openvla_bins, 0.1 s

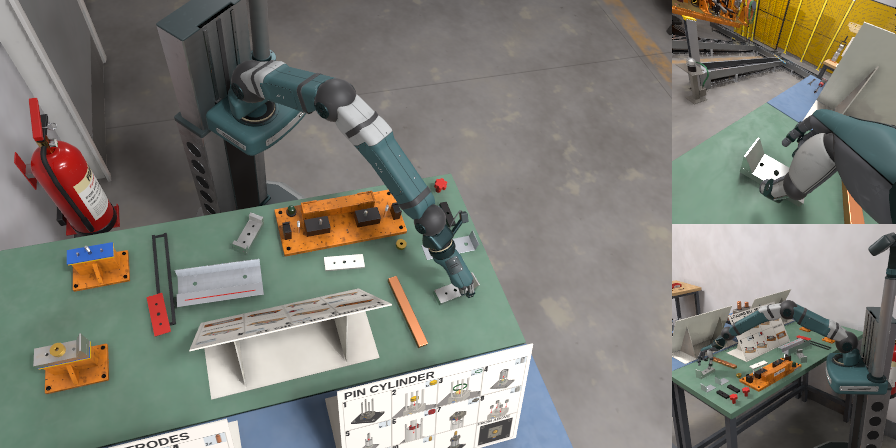R 332 153 1331, 25 38 89, 38 81 -45, 39, tips 15 10 124, 15 84 125, 6 44 74. Base. Camera 1259, 7 -51 -86

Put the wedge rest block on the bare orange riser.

128 131 133 128 128 128 104 128 128 128 128 128 128 128 128 128 128 128 128
